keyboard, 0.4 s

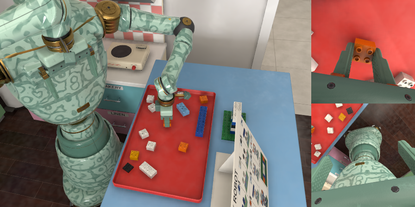R -244 491 552, 0 100 0, -74 0 -67, 110. L -6 922 764, 0 100 0, -2 0 -100, 30. Base. Camera 964, -4 73 69, 100 6 0

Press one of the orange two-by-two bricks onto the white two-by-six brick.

L> d33 r48 s1 q13 x30
